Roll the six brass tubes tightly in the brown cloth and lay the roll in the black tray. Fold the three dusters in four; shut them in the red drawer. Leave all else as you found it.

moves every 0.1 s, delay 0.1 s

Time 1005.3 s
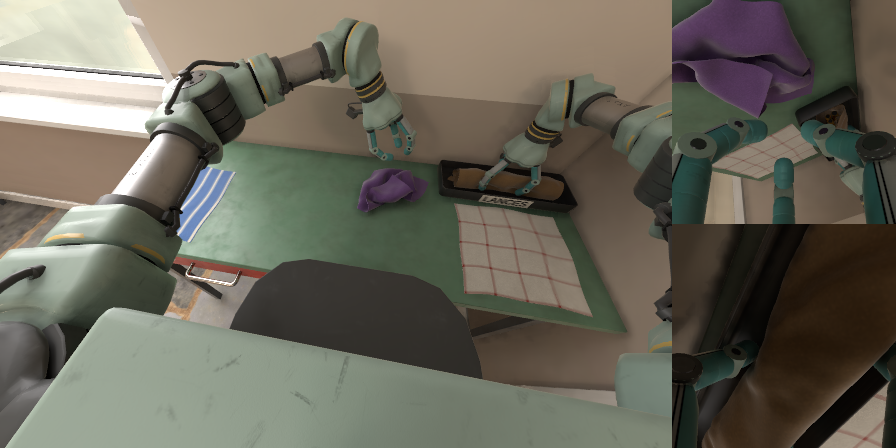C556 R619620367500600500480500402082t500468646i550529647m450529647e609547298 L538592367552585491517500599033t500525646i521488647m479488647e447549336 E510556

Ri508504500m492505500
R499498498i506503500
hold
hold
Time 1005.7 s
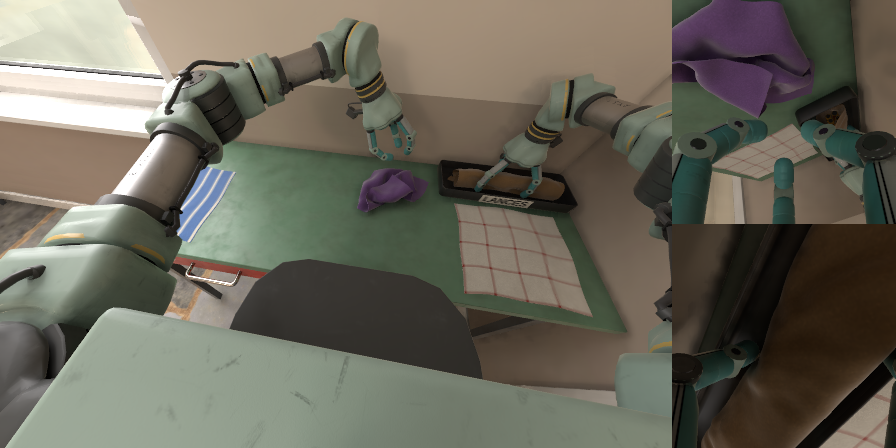C556 R619620367500600500480500402100t500468646i561535647m438536647e609547298 L538592367552585491517500599033t500525646i521488647m479488647e447549336 E510556

hold
hold
hold
R498499497
R498499497501500500500
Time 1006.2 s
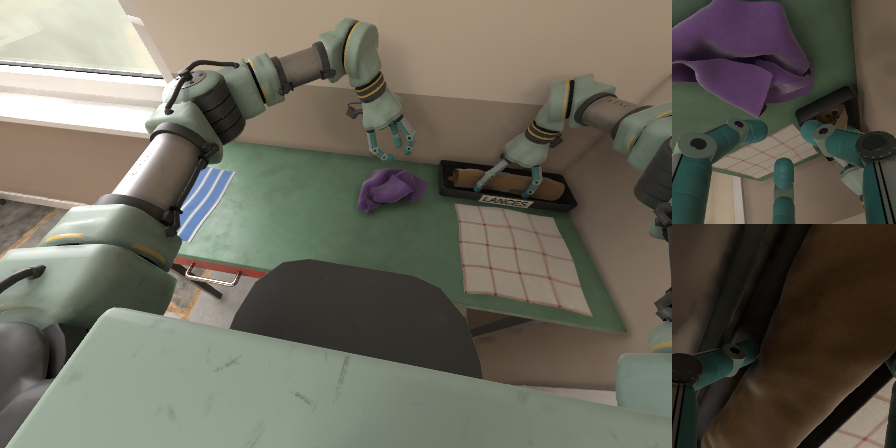C556 R619620367500600500480500402102t500468646i563536647m437537647e609547298 L538592367552585491517500599033t500525646i521488647m479488647e447549336 E510556

R498500496
R498499496502500500500
R498500495502500500500
R498500495502500499500
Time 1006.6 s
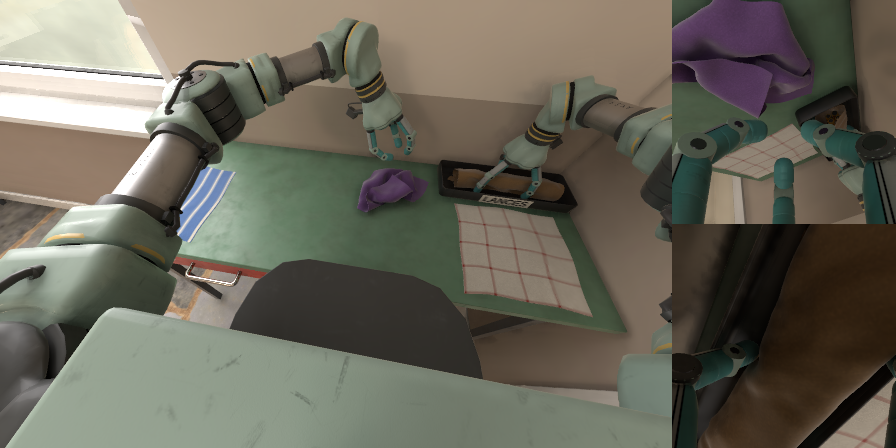C556 R619621367500600501480501402102t500468646i563536647m437537647e611547297 L538592367552585491517500599033t500525646i521488647m479488647e447549336 E510556

R498500495502500499500
hold
R499499497501500500500
hold
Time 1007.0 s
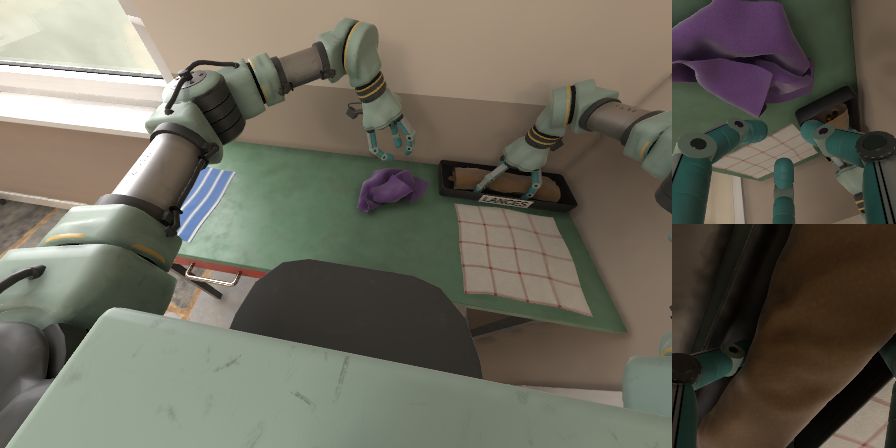C556 R619621366501600503480503402103t500467647i563537647m437537647e613546295 L538592367552585491517500599033t500525646i521488647m479488647e447549336 E510556

hold
R498497498
hold
R499495499
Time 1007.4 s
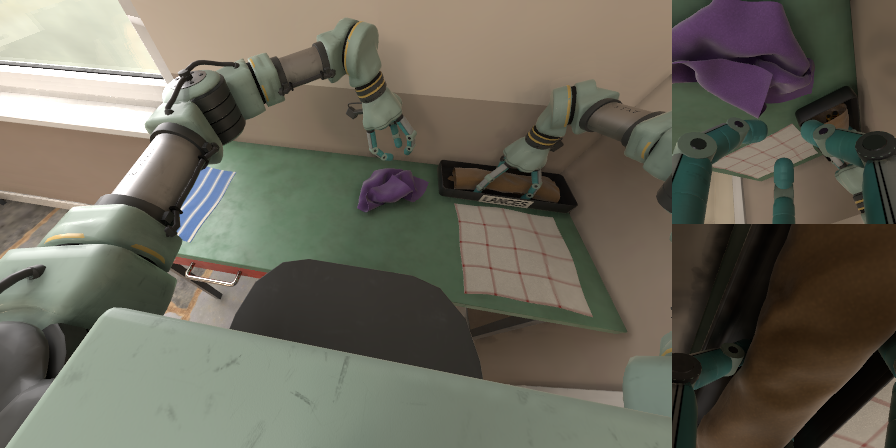C556 R618621366501600503480504402103t500467647i563537647m437537647e614546294 L538592367552585491517500599033t500525646i521488647m479488647e447549336 E510556

R499494499
R499493499499500500500
R498493499
R498493499
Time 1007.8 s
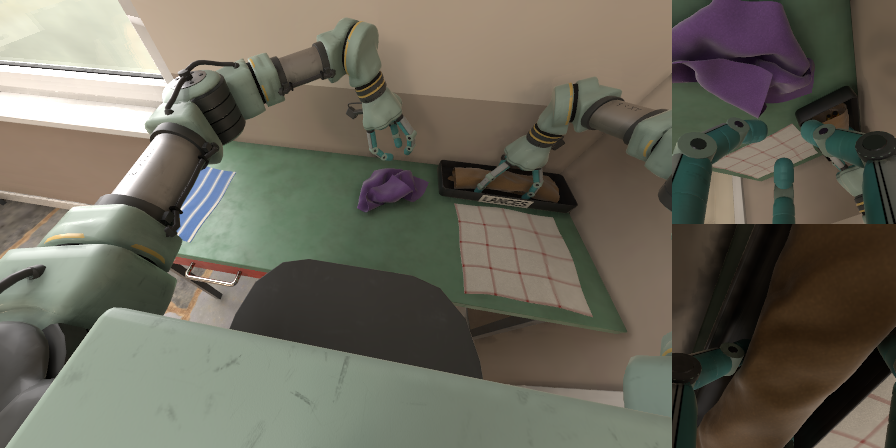C556 R619620366501600503480503402104t500466647i563537647m437537647e613546294 L538592367552585491517500599033t500525646i521488647m479488647e447549336 E510556

R498493499
R499494498
R499495498499500500500
R499495498
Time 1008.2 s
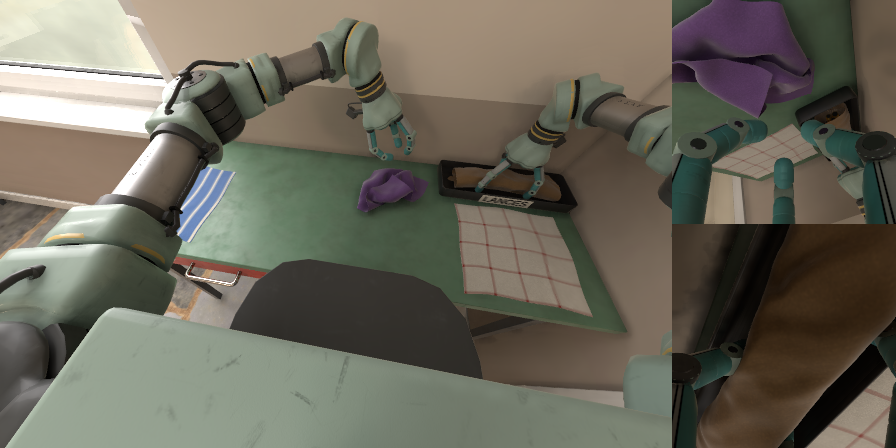C556 R618619366500600503480503402104t500467647i563537647m437537647e613545295 L538592367552585491517500599033t500525646i521488647m479488647e447549336 E510556

hold
hold
hold
hold
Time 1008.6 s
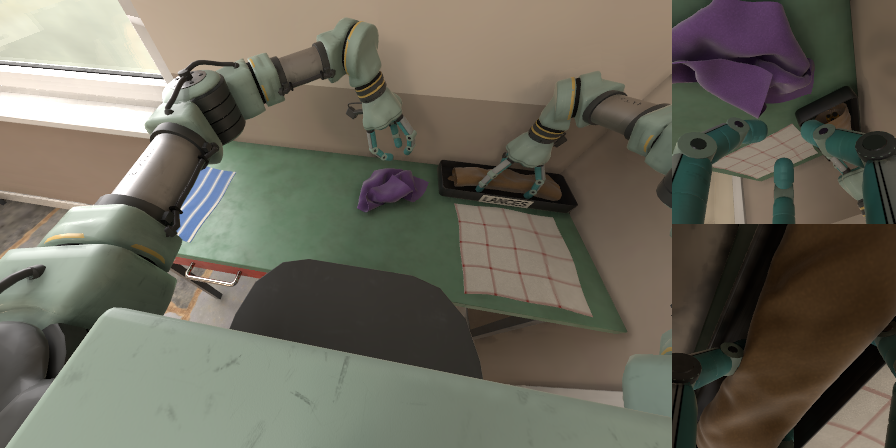C556 R618618366500600502480502402104t500466647i563537647m437537647e612545295 L538592367552585491517500599033t500525646i521488647m479488647e447549336 E510556

hold
R499499499
hold
R499501500
R499502501
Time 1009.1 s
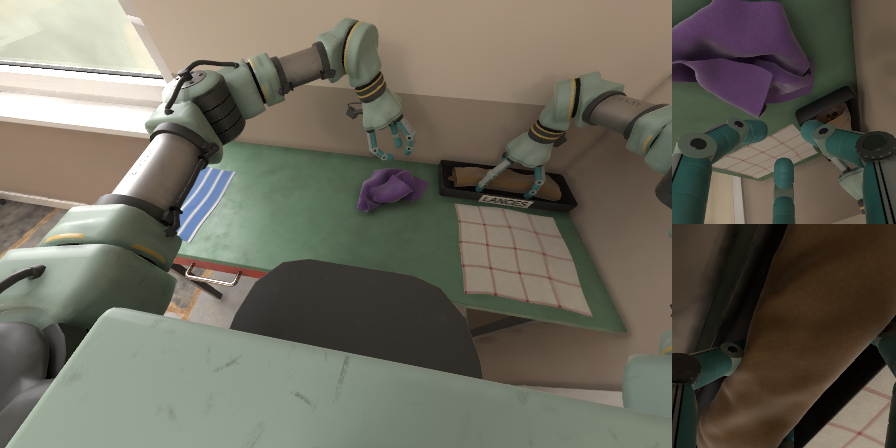C556 R618619366500600502480502402104t500466647i563537647m437537647e612545295 L538592367552585491517500599033t500525646i521488647m479488647e447549336 E510556

R499502501
R499502501
hold
hold
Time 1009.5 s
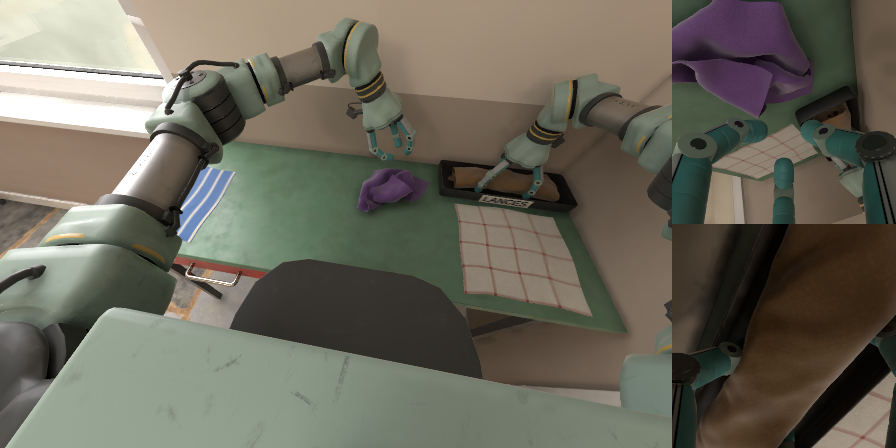C556 R619620367500600502480502402105t500465647i563538646m437538647e611546296 L538592367552585491517500599033t500525646i521488647m479488647e447549336 E510556

hold
Rm500498500
hold
hold
Rt500506500
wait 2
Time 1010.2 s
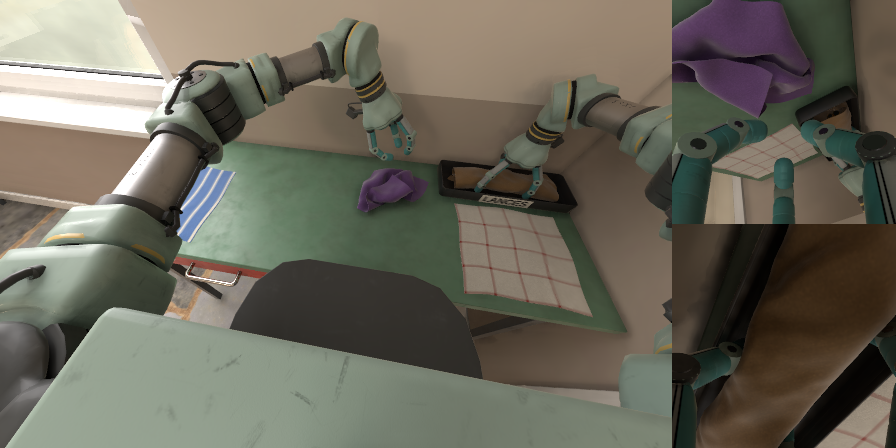C556 R619620367500600502480502402105t500466647i563538646m437538647e611546296 L538592367552585491517500599033t500525646i521488647m479488647e447549336 E510556

Rt500505499
hold
hold
hold
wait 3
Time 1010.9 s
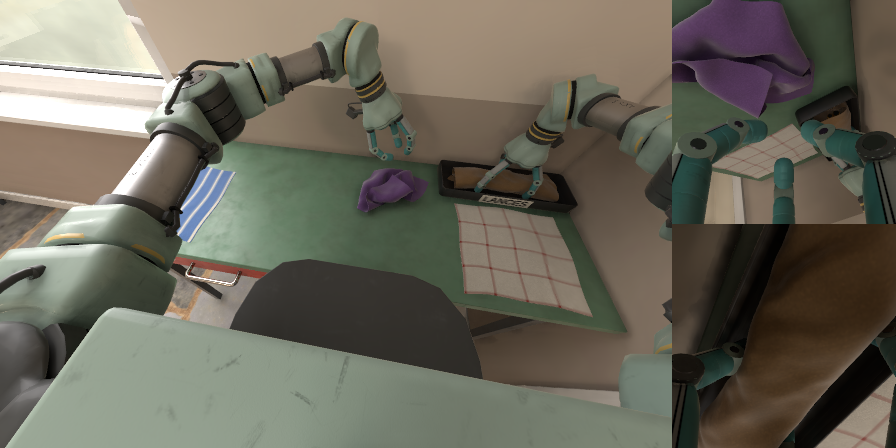C556 R619620367500600502480502402104t500467648i563539646m437538647e611546296 L538592367552585491517500599033t500525646i521488647m479488647e447549336 E510556

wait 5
R499499499
R499501499
R499503500
hold
R499502500
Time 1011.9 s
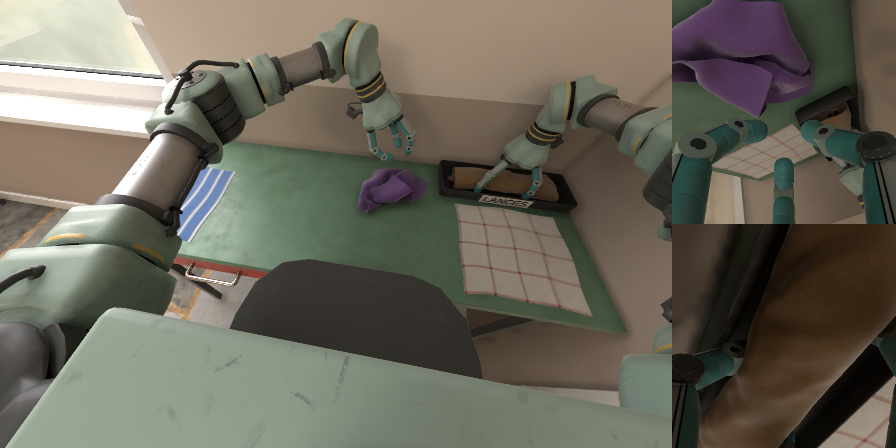C556 R619621367500600502480502402104t500468648i563538646m437538647e611547297 L538592367552585491517500599033t500525646i521488647m479488647e447549336 E510556

hold
hold
hold
Rt500503499
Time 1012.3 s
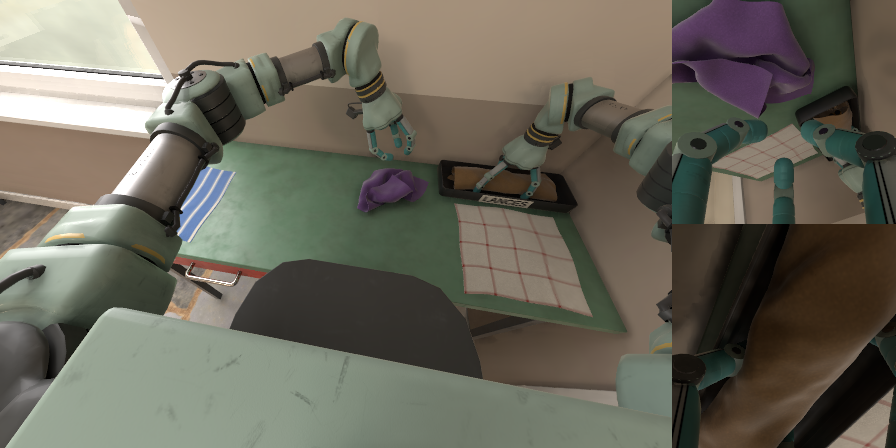C556 R619622367500600502480502402103t500469647i563538646m437538647e610548297 L538592367552585491517500599033t500525646i521488647m479488647e447549336 E510556

Rt500504499
Rt500503499
Rt500501500
hold
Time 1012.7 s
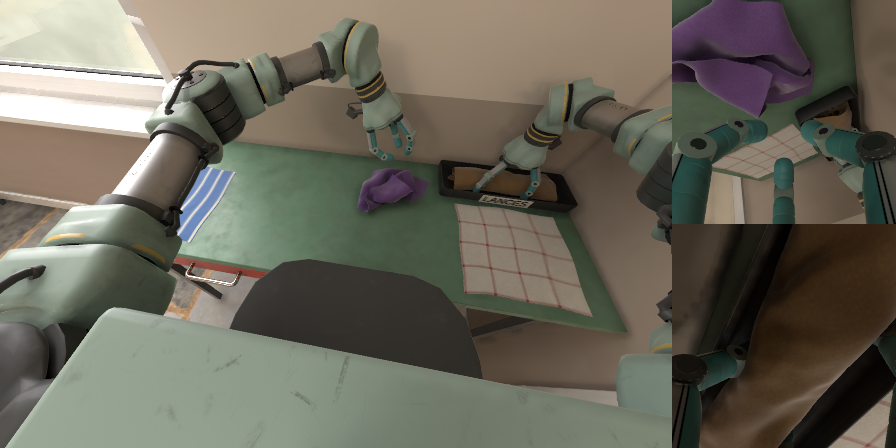C556 R619622367500600502480502402101t500471647i563537647m436537647e610548297 L538592367552585491517500599033t500525646i521488647m479488647e447549336 E510556

hold
hold
R498498497
R498498496
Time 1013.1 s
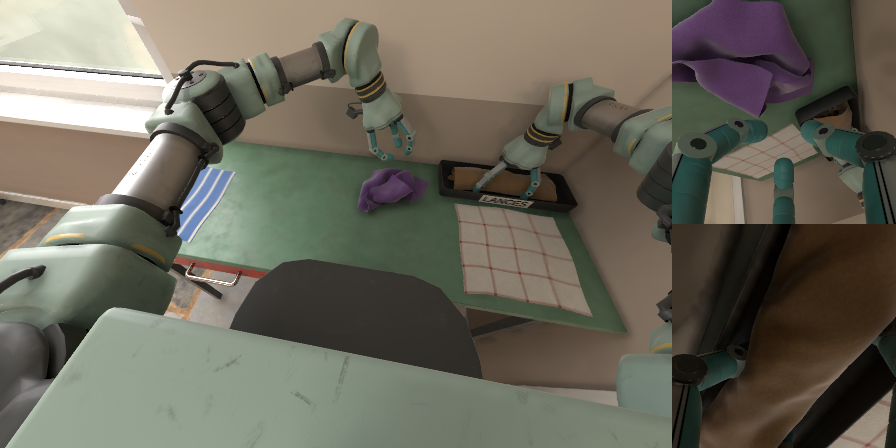C556 R619622367500600502480502402101t500471647i563537647m436537647e610548297 L538592367552585491517500599033t500525646i521488647m479488647e447549336 E510556

R498498495
R498497494
R498497494
R498497494
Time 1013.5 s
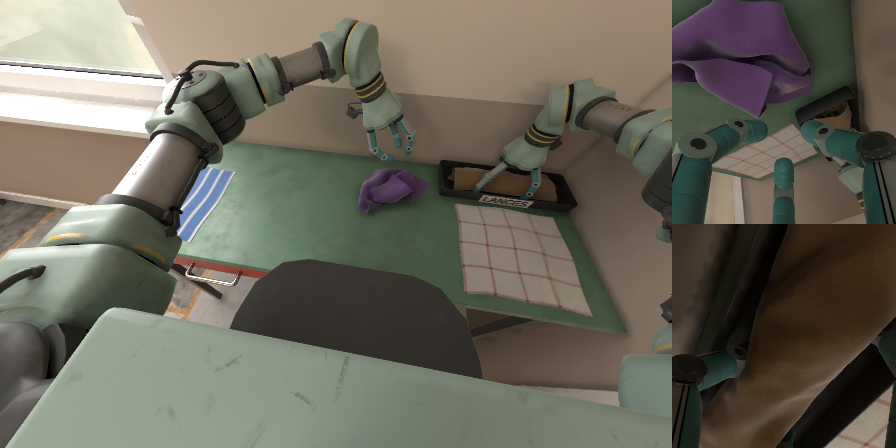C556 R619622367500600502480502402101t500471647i563537647m437536647e611547296 L538592367552585491517500599033t500525646i521488647m479488647e447549336 E510556

hold
hold
hold
hold
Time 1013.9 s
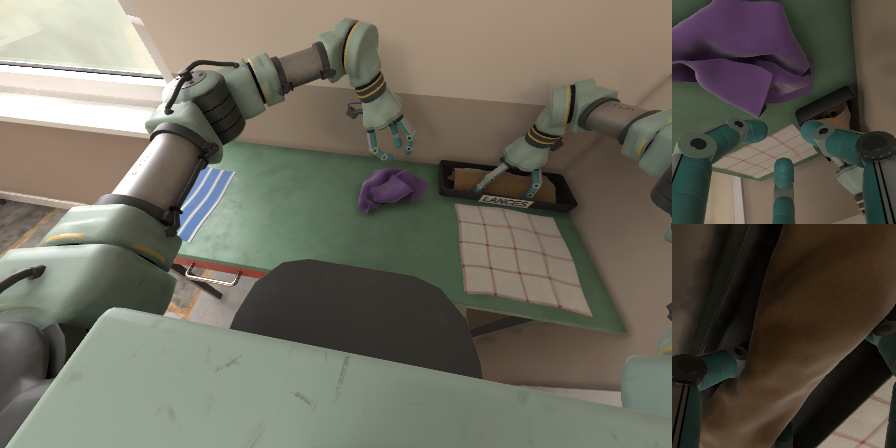C556 R619621365500600502480502402101t500470647i563537647m437536647e613547295 L538592367552585491517500599033t500525646i521488647m479488647e447549336 E510556

Rt500492499
hold
hold
hold
hold
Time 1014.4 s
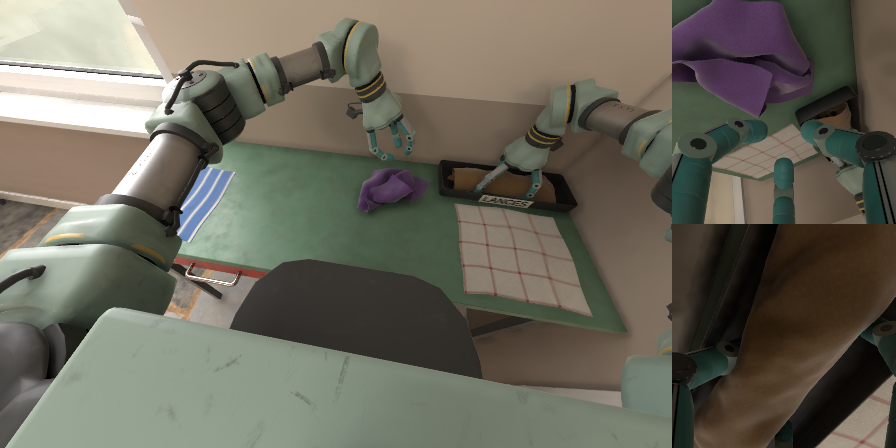C556 R619621365500600502480502402106t500463646i563537647m437536647e613547295 L538592367552585491517500599033t500525646i521488647m479488647e447549336 E510556

hold
hold
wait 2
R498497498
R498496498
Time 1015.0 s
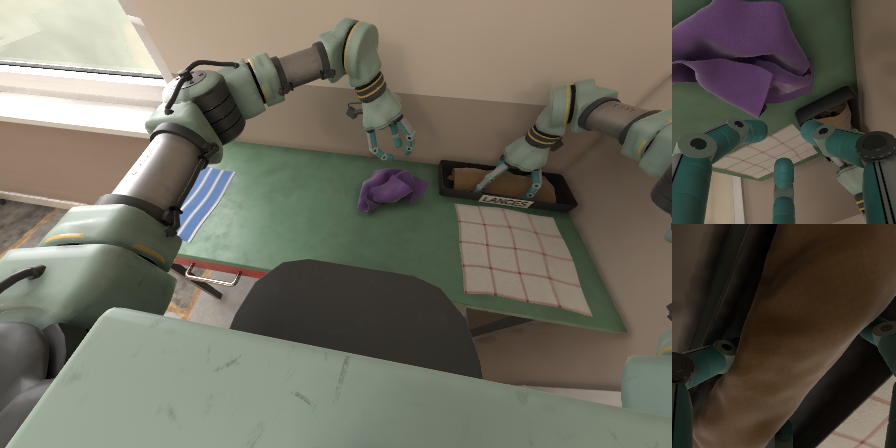C556 R619621365500600502480502402107t500462646i563537647m437536647e613547295 L538592367552585491517500599033t500525646i521488647m479488647e447549336 E510556

R498494498
R499493497
R499493497
R499493497
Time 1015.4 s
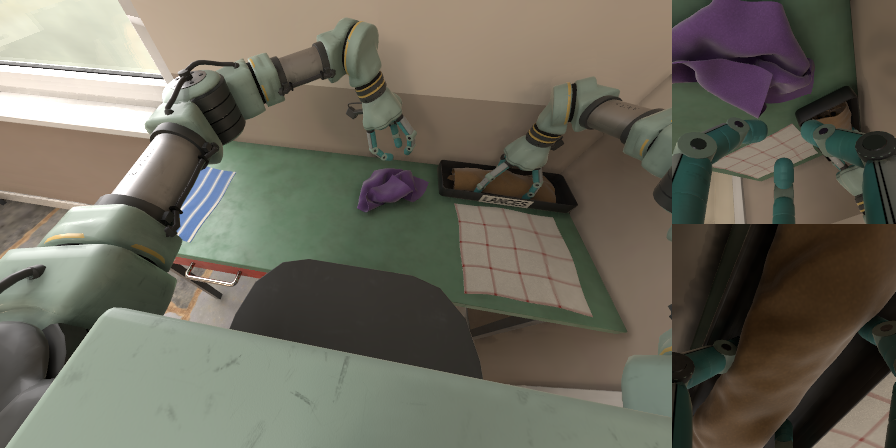C556 R618620365500600502480502402107t500462646i563537647m437536647e613546295 L538592367552585491517500599033t500525646i521488647m479488647e447549336 E510556

hold
hold
hold
hold
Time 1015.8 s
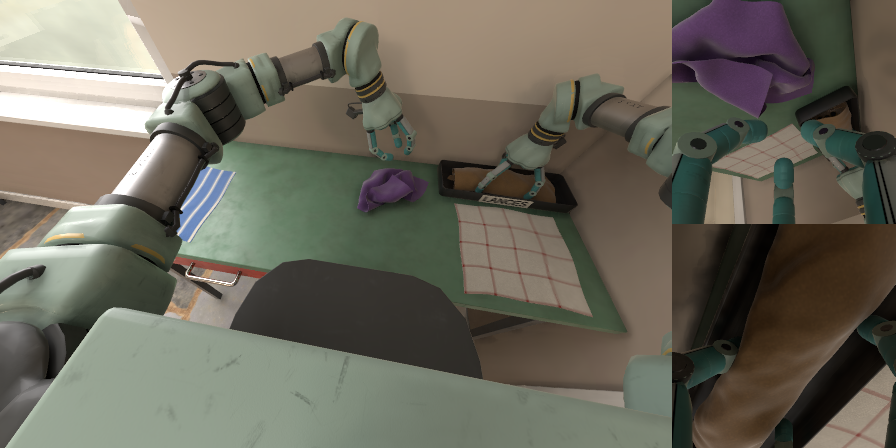C556 R618619365500600502480502402107t500462646i563537647m437536647e613545295 L538592367552585491517500599033t500525646i521488647m479488647e447549336 E510556

Rt500491500
hold
hold
hold
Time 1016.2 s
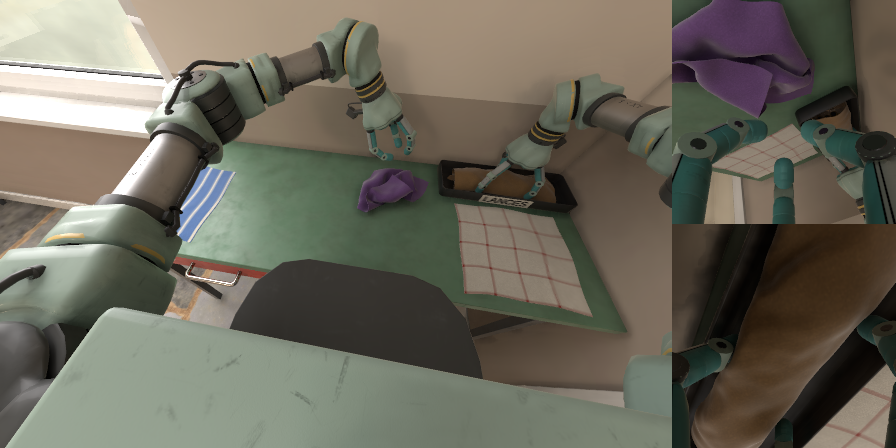C556 R618619365500600502480502402111t500456646i563537647m437536647e613545294 L538592367552585491517500599033t500525646i521488647m479488647e447549336 E510556

hold
hold
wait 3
R498496498
R498492498
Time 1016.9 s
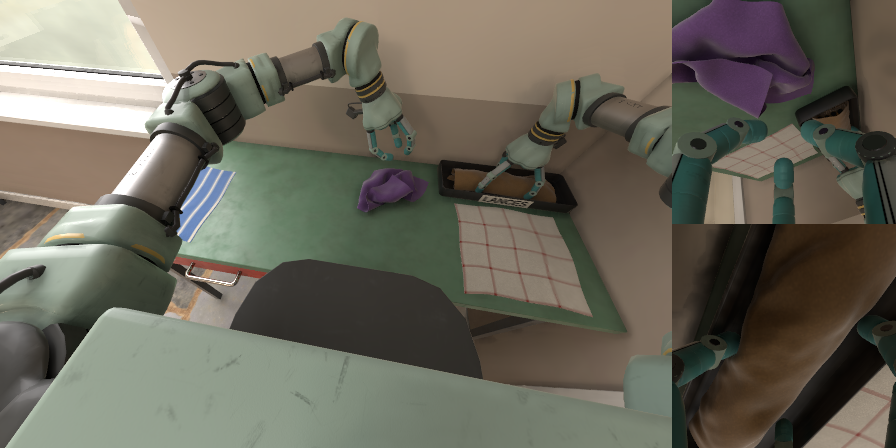C556 R618619365500600502480502402113t500453646i563537647m437536647e613545295 L538592367552585491517500599033t500525646i521488647m479488647e447549336 E510556

R498486498
R499482498499500500500
R499480496
R498479495
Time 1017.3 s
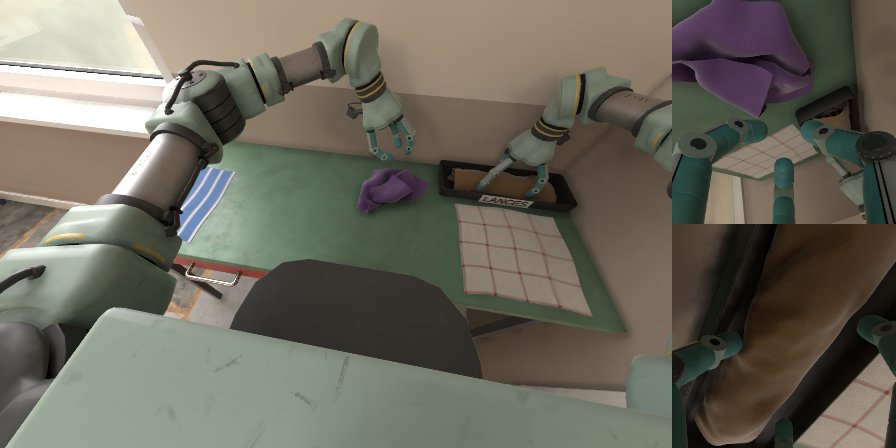C556 R618616365500600501480501402113t500453646i563537647m437536647e613543294 L538592367552585491517500599033t500525646i521488647m479488647e447549336 E510556

R498479493499500500500
R497479491
R497481489
R497480489
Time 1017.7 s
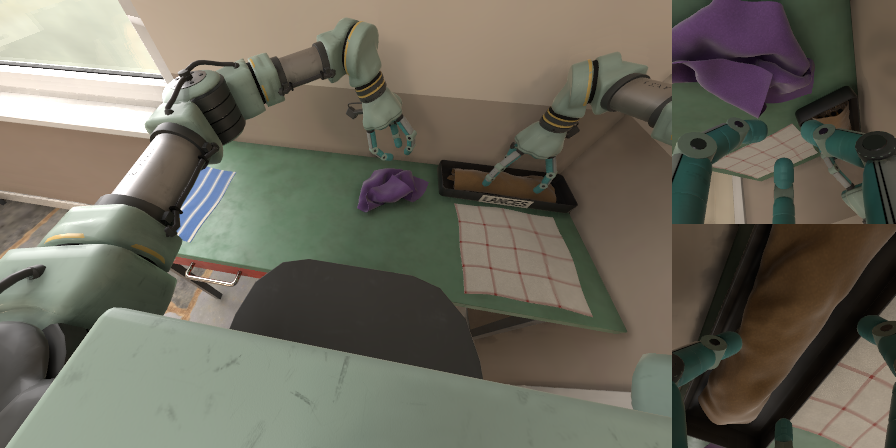C556 R618610363500600500480500402113t500453646i563537647m437536647e614540293 L538592367552585491517500599033t500525646i521488647m479488647e447549336 E510556

R497481489
R497481490
R498484491
R498486492
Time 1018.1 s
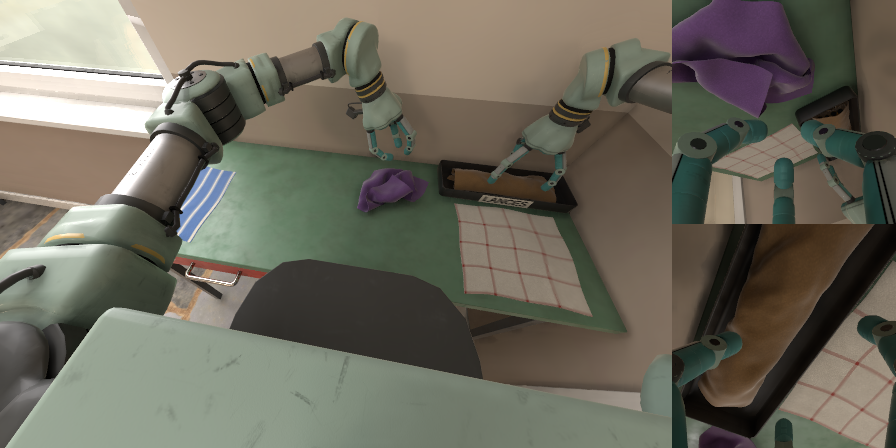C556 R617604360500600500480500402113t500453646i563537647m437536647e617535290 L538592367552585491517500599033t500525646i521488647m479488647e447549336 E510556

hold
hold
hold
hold
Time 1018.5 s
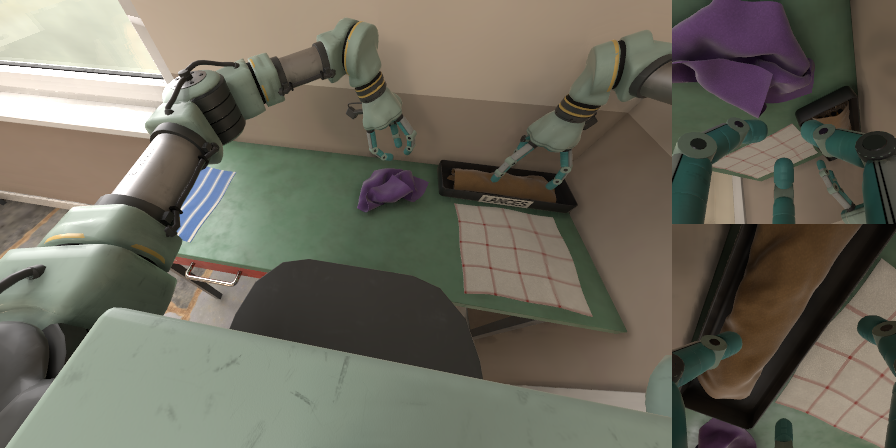C556 R617602359500600500480500402113t500453646i563537647m437536647e618533288 L538592368552585491517500599033t500525646i521488647m479488647e447549336 E510556

hold
hold
R499498499
R499498500
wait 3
R495498498500503501500t500489500i496498500m503498500 L495499497501500501500t500504500i504498500m496498500
R490497497500506503500t500497500i490494500m510494500 L491500495501500502500t500506500i506497500m494497500
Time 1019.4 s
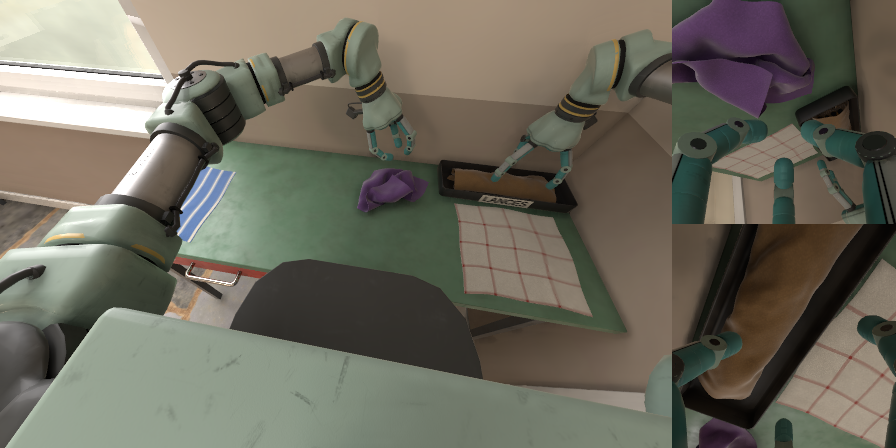C556 R617602359500600500480500402113t500453646i563537647m437536647e618533288 L538592367552585491517500599033t500525646i521488647m479488647e447549336 E510556

R482496495500511505500i490494500 L484501492501500505500i505497500
R477495493500515507500t500503500i490494500m510495500 L479502489502500507500
R473495493500518507500i490494500m510495500 L476502488502500509500
R472494493499519508500i489494500m510494500 L474502487502500509500
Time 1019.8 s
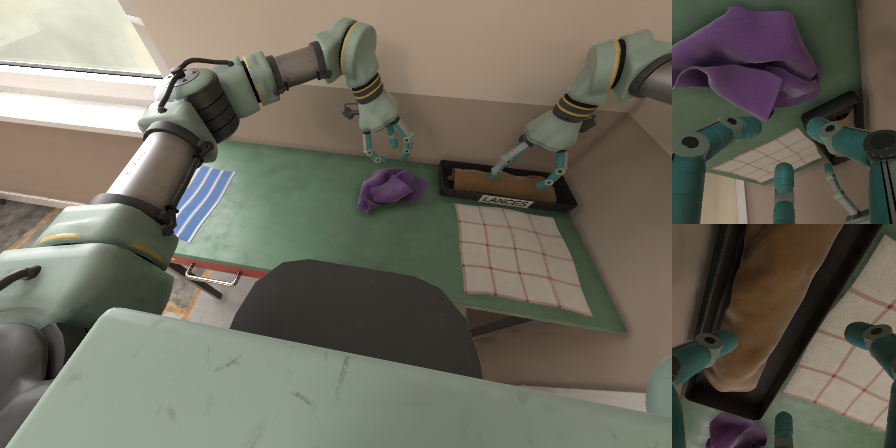C556 R613601358496600500471499404100t500449646i553531647m446531647e618534287 L534592366548587492517500599044t500530646i526485647m474485647e444548336 E510556

R471495493499520508500t500489500i490494500m510494500 L474502487502500509500
R471495493499520509500i490494500m510494500 L474503487502500509500
R472496493498519509500i490494500m510494500 L474503487502500509500
R473497494498519509500i490494500m510494500 L474503487502500509500
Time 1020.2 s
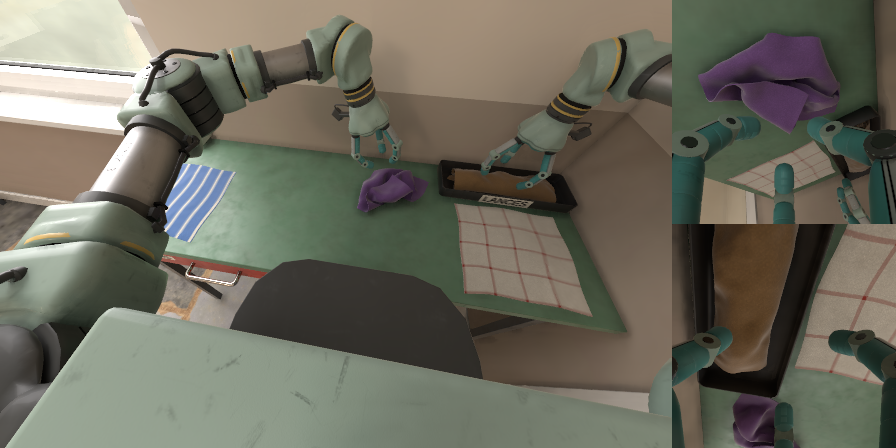C556 R604600356487599501452495412087t500442647i541524647m458524647e620534286 L526594362540592494517499599045t500531646i527485647m473485647e439545336 E510556

R474498495497518509500i490494500m511494500 L474502487502500509500
R475500497496518509500t500499500i489494500m511494500 L474503487502500509500
R477501498495517510500t500508500i497498499m504498499 L474502488502500509500
R478501499494517510500t500521499i486492495m514492495 L475503487502500509500
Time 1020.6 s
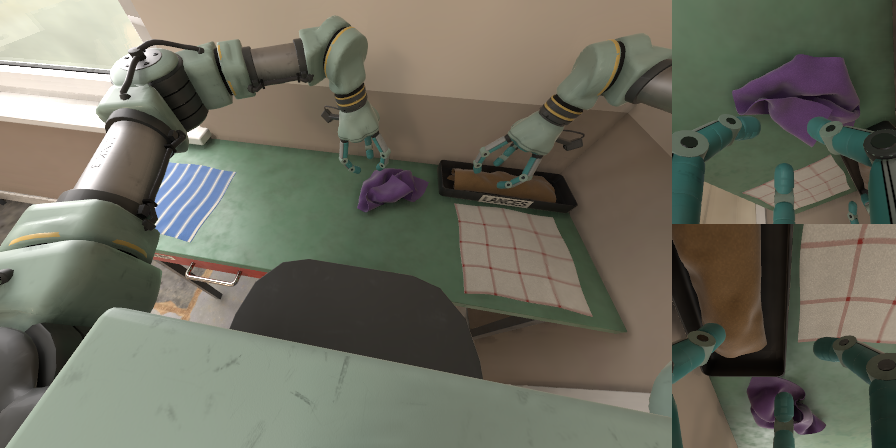C556 R596600355478598502436487424071t500439647i530517647m470517647e622536284 L518595359531595496517498599045t500531646i527485647m473485647e434542335 E510556

R479502499494517511500t500511500i497498500m504498500 L475503487502500509500
R479503500494517511500t500512500i498499501 L475503487502500510500
R480504500493517511500t500512500 L474503487502500510500
R480504500493516511500t500512500 L474503487502500510500
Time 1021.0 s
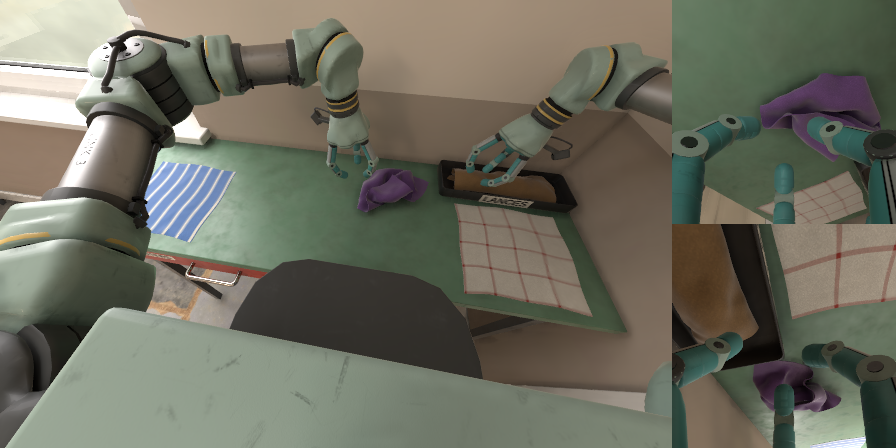C556 R589601355467595501425475438050t500454646i523513646m477513646e622539285 L510596355521598499517497598045t500531646i527485647m473485647e430539334 E510556

R480504500493516511500t500512500 L474503487502500509500
R480503500493516511500t500505499i493496498m507496498 L475502487502500509500
R480503500493517511500t500516494i478488489m522487489 L475503487502499509500
R480504500493517511500t500502500i499500500m501499500e500511500 L475502488502500509500
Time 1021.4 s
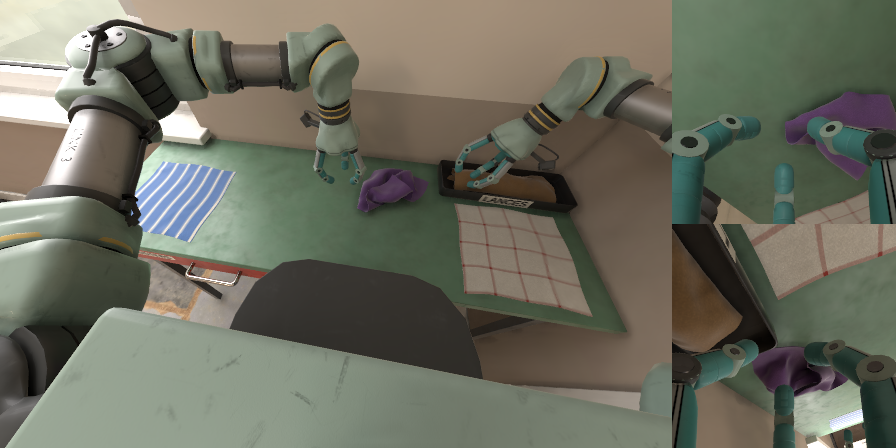C556 R583602356456590500420461455041t500468646i523513646m477514646e622543286 L502598351511599501517497598045t500531646i527485647m473485647e427536333 E510556

R480504500493517511500t500510497i492495496m508495496 L478502489502500508500
R480504499493516511500t500496503i513507505m487508505 L482502491501500506500
R480504499493516511500i509505503 L489501494501500504500
R480504500493516511500i510506504
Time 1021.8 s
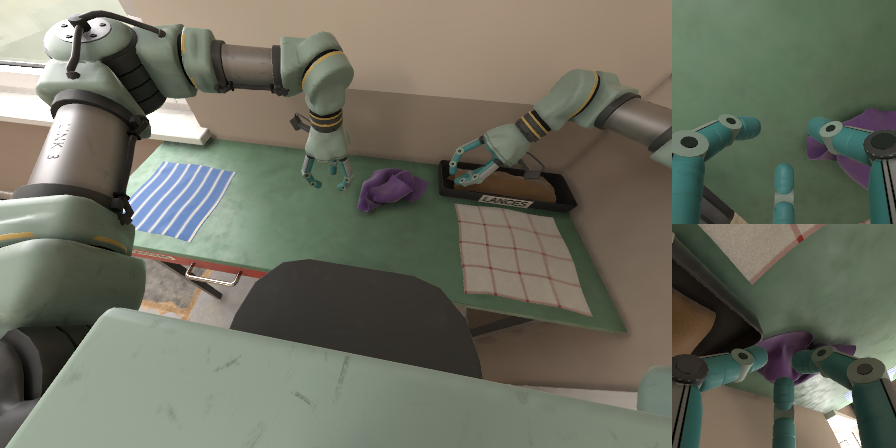C556 R577604356446584502418449473021t500477644i514508643m486508643e622546285 L495599348502600503517496598045t500531646i527485647m473485647e425533332 E510556

R480505500493516511500
R479505500494516511500
R476507500494515510500
R474509501495514509500
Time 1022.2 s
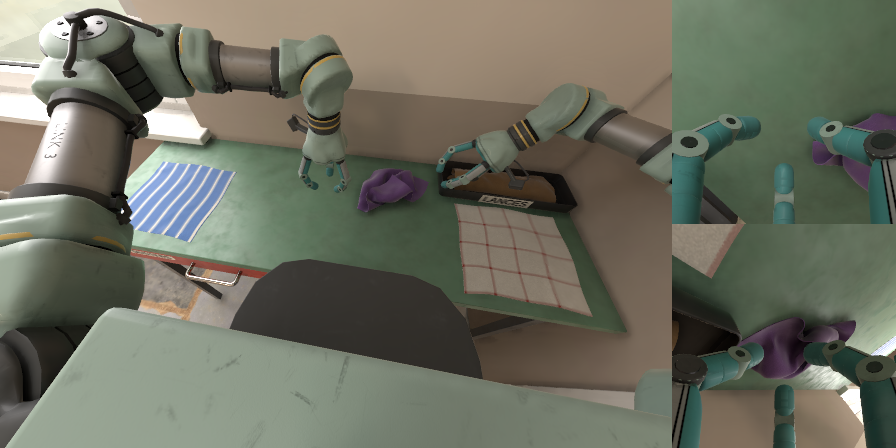C556 R570606356437578506422438492039t500472646i524514647m476514646e624551284 L493599347500600504517496598045t500531646i527485647m473485647e424533332 E510556

R471511502495512508500
R469513502496509507500
R470514503498506504500
R473513503499503502500
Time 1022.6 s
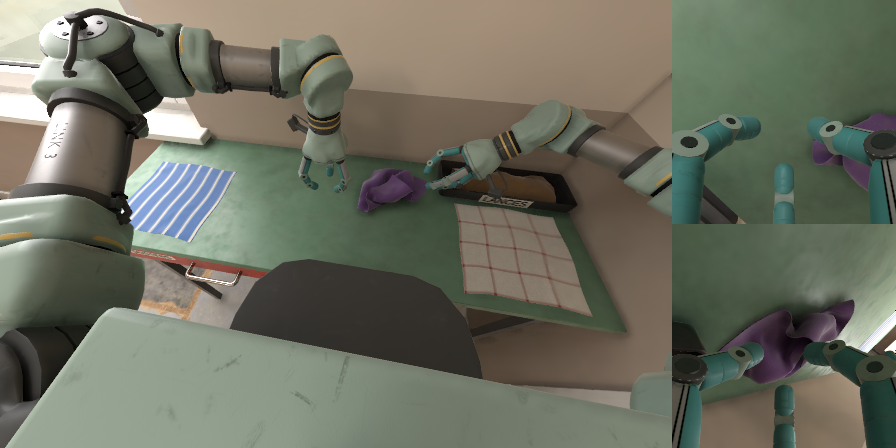C556 R562609357432572511428431506039t500472646i524514647m476514646e623556284 L493599347500600504517496598045t500531646i527485647m473485647e424533332 E510556

R481509502
hold
hold
hold
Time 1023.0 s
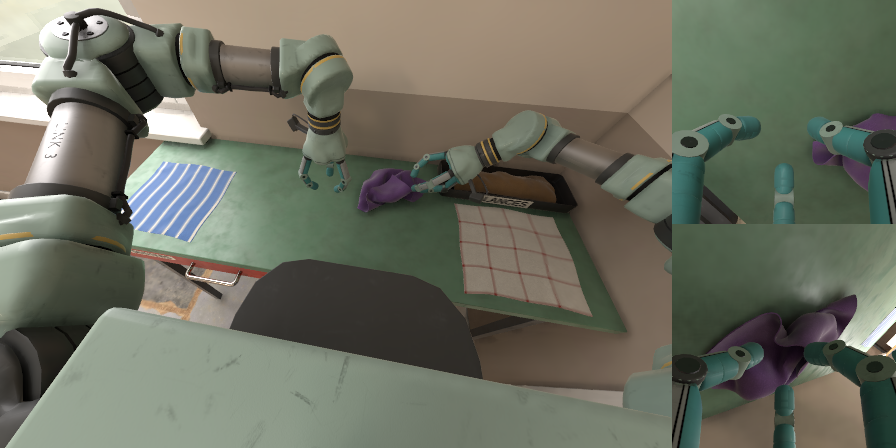C556 R555613358431571512430430509039t500472646i524514647m476514646e621559286 L494599347500600503517497598045t500531646i527485647m473485647e425533332 E510556

hold
hold
hold
R500499499
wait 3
R497498501
R494498502
R489497503
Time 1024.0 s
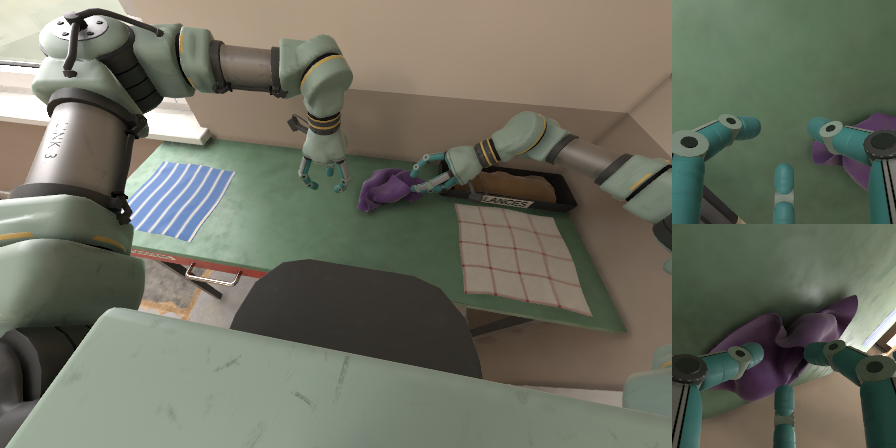C556 R555613358431571512430430509039t500472646i524514647m476514646e621559286 L494599347500600504518497598045t500531646i527485647m473485647e424533332 E510556

R486497504
R483497503
R482498503
R482498502
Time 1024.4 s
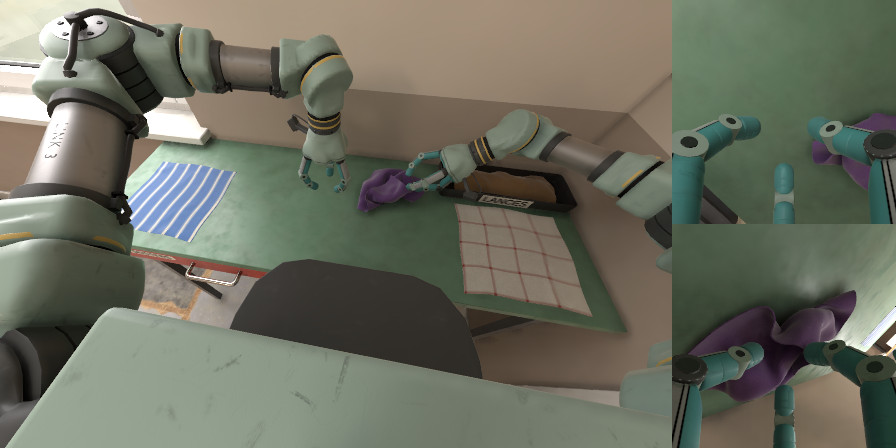C556 R552613360431571512430430508039t500472646i524514647m476514646e620559288 L493599347500600504517497598045t500531646i527485647m473485647e424533332 E510556

R481499502 L500499499
R482499502
R482499502
R484499501
